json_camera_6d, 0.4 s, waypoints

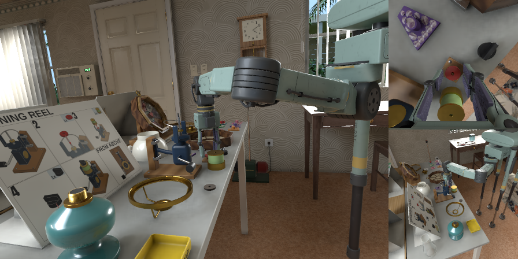R 57 81 925, 9 98 20, 96 -14 25, 43. Camera 306, -8 -98 -20
{"arm": {"position": [0.057, 0.081, 0.925], "rotation": [-0.268, -0.171, 0.948, 0.959, -0.137, 0.246], "gripper": 0.043}}

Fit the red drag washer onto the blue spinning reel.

{"arm": {"position": [0.057, 0.081, 0.925], "rotation": [-0.268, -0.172, 0.948, 0.959, -0.137, 0.246], "gripper": 0.021}}
